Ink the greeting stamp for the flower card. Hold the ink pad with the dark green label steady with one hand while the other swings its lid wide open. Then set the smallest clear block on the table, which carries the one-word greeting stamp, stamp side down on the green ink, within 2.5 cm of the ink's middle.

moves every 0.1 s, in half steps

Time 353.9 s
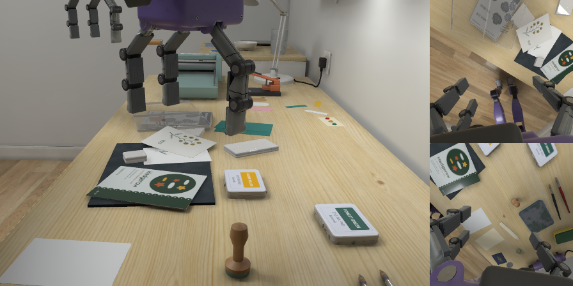C520 R495534365500600500571500429128e427488317 L434525492500600500571500429128e359476528

R500500500500500500487 L500500500500500500460
R508504503501502498500 L507504487499498497460
R519508507499506496500 L518508468494496492460
R530514511501512492500 L529516449492492487500
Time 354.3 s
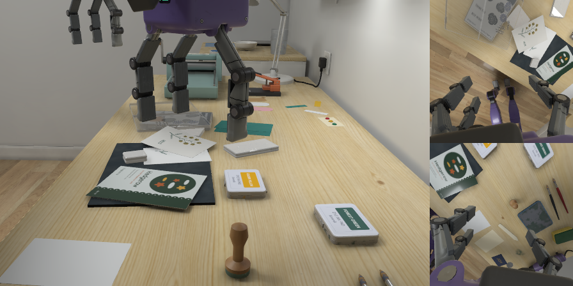C520 R497536366502600500568499427115e428488317 L437527488504600498572495431108e360477527

R537518515501516490500 L538520435489490483460
R541520517502516488500 L541524426487490483460
R545522518502516488500 L543526420485488482460e523512489
R546524519503518486500 L546528419484488479460e520512490
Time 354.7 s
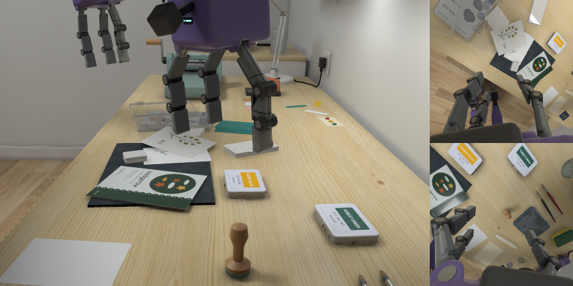C520 R507540370511599501558494419115e432488320 L446532471518598489576479439061e365479525

R546526519503518486500 L546528419484488479460e526516488
R545526518505518487500 L545530421484488479460e528520487
R545526518505518487500 L545532421481488481476e527526489
R545528518505518485500 L543532420481490481500e531526484
